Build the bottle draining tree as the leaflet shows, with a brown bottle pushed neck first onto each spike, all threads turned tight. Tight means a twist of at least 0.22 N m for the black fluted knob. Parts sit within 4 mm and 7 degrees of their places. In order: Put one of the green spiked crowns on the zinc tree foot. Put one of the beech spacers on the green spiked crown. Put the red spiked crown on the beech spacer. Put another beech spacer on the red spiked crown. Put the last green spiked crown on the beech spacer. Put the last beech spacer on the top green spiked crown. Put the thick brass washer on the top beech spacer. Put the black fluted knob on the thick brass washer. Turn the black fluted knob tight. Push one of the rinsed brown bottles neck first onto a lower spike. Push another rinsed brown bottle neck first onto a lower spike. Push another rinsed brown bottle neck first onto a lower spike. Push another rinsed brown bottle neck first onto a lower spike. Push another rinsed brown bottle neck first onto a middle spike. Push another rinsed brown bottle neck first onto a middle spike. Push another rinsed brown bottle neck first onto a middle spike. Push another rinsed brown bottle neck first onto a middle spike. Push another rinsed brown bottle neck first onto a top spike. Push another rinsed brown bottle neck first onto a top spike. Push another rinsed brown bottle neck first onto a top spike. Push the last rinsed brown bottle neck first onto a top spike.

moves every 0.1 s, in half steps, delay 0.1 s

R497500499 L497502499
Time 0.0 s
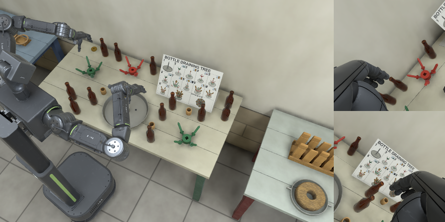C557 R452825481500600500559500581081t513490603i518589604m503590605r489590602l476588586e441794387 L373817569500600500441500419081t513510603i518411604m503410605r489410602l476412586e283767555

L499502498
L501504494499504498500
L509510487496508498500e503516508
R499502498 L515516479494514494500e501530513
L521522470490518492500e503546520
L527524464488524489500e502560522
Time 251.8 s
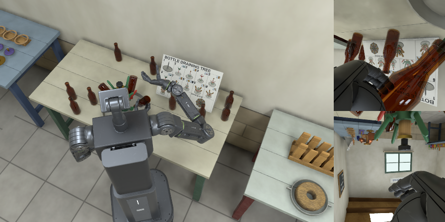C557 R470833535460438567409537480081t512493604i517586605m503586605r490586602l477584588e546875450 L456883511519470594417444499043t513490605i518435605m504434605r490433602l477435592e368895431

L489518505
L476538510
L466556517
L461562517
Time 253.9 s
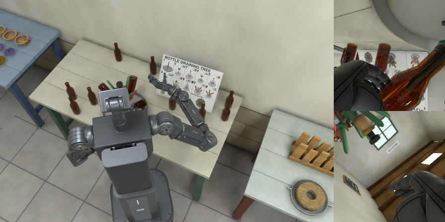C557 R481844531468477592410476463081t512490603i517589604m503589605r490590602l476588586e549873436 L447896513519470594417444499060t513498605i518425606m503425606r490424602l477424591e364895423

R546550483425490561500 L469512428497500488500i500492498r500493500
R547552485424490564500 L456496438492500476500r500496500
R548554486428492566500 L434474452486500462500
R548554486429492568500 L415456462479500447500i500499500
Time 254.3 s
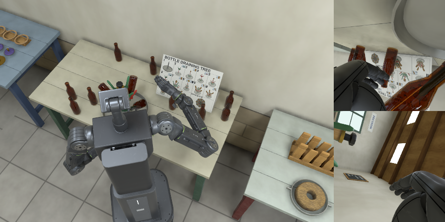C557 R488853529465507593429434478081t512490603i517589604m503589605r490590602l476588586e550872426 L443898501517471594414449500081t513510603i518412604m503410606r490411602l477415587e362894409

R548556486430494570500 L391442469471496431500
R550560485431496571500 L375436477466492420500
R551564487434498572500 L364440493461486416500
R550568490435500574500 L357446509457482416500
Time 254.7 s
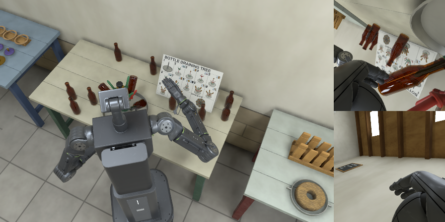C557 R496863526454527585461408508081t512490603i517589604m503589605r490590602l476588586e549871419 L426890496508482598402481504081t513511603i518410604m503410606r490410602l477415587e352887397

R549572491438502574500 L354456527453476418500
R549576491438504574500 L354464542451472422500
R547582489440506578500 L354466549449468423500
R545588489441508579500 L353464552448466424500
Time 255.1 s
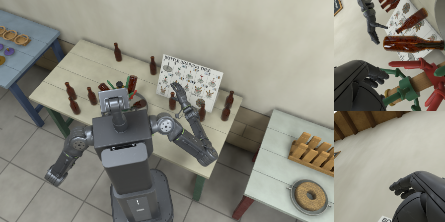C557 R504874524441533573501409542081t512490603i517589604m503589605r490590602l476588586e548870413 L402883499494508599404527492081t513511603i518411604m503410606r490410602l477414587e345880390

R543598490444510580500 L353458552448464424500
R540606489446512579500 L353454552446462425500e478490518
R538614488448516580500 L355446551447460427500
R534620486449518581500 L355440548445460428500
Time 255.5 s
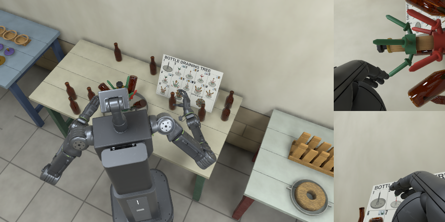C557 R511889522430526566540438567081t512490603i517589604m503589605r490590602l476588586e545871410 L378878508487542590426556463081t513511603i518411604m503410606r490410602l477414587e340876391

R531620485453520576500 L357432547447458430500
R526612486458520569500 L361428545446456432500
R520590490469516552500 L373430542450460439500
R515564493477512535500 L387436535458464448500
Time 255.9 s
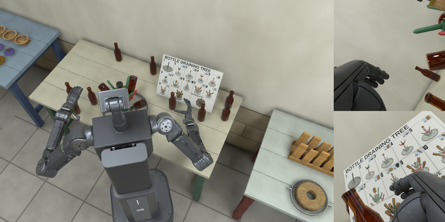C557 R516908520428512569566481573081t512490603i517589604m503589605r490590602l476588586e541875409 L355868515492572569463562431081t513511603i518411604m503410606r490410602l477414587e333873400

R508538495487508520500 L414450525468472461500
L440464517479480473500
L466480510488488484500
R500502500
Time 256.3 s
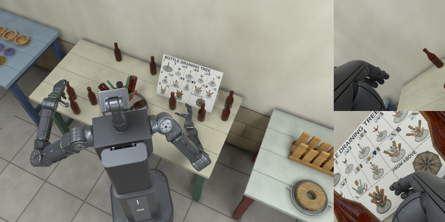C557 R518916519430507572572500570081t512490603i517589604m503589605r490590602l476588586e539877409 L340860519502585552490552415081t513511603i518411604m503410606r490410602l476413587e326867411

hold
hold
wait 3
R501502502
hold
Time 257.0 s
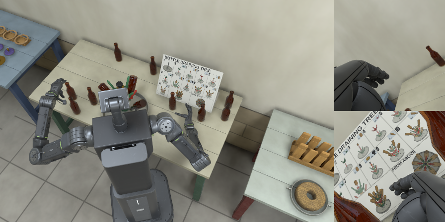C557 R518916519431507572572500570081t512490603i517589604m503589605r490590602l476588586e539877409 L338859520504587550494550414081t513511603i518411604m503410606r490410602l476413586e326866412

hold
hold
hold
R481504519t500509501i500496501m500495500r500496500l500497502
R461506539i500490501m500494500r500490500l501493504
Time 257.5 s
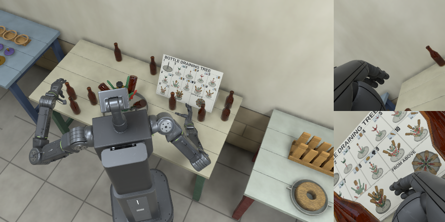C557 R518916520431507572572500570081t512490603i517589604m503589605r490590602l476588586e539877410 L338859520503587550494550414081t513511603i518411604m503410606r490410602l476413586e326866412

R443508557t500508501i500494501m500494500l500496502
R436508564t500504500i500495500m500494500r500496500l500496502
R443506559t500504500i500499500m500498500r500498500l500498501
R453506549t501513501i500494501m500497501
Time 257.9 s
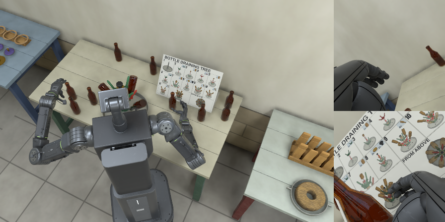C557 R509917529431507572572500569069t512499604i517580606m503582605r490581602l476582589e533883414 L338859520503587550494550414081t513511603i518411604m503410606r490410602l476413586e326866412

R466504533t500503500i500499500
R479504520t500497500m500498500
hold
hold
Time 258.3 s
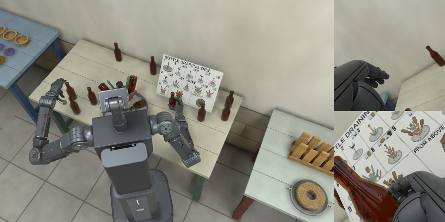C557 R504917534431507572572500570064t513503605i517578606m503580605r490580602l477580590e527888419 L338859520503587550494550414081t513511603i518411604m503410606r490410602l476413586e326866412

R500502500
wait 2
R500502500t500504500i500497500m500495500r500496500l500496501
R498502501t500509500i500491500m500490500r500491500l500491502
Rt500511500i500489500m500488500r500489500l500490502
Rt500511500i500489500m500488500r500489500l500489501
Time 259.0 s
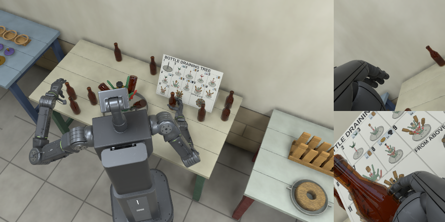C557 R503917535431507572572500569060t512503605i517576606m503575605r490576602l477576591e527889420 L338859520503587550494550414081t513511603i518411604m503410606r490410602l476413586e326866412

Rt500510500i500489500m500488500r500488500l500489500
Rt500505500i500499500m500499500r500495500l500497500
Rt501520497i500494499m500498499r500498499
Rt503534492i500489498m500496498r500496499
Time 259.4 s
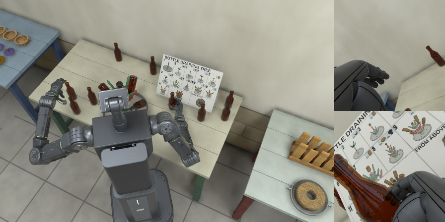C557 R503917535431507572572500569045t512507605i517565606m503565606r490566603l477565592e527889420 L338859520503587550494550414081t513511603i518411604m503410606r490410602l476413586e326866412

Rt503536490i500485497m500492498r500496499l500499500
Rt502536489i500479495m500487497
Rm500486497
Rl501497500
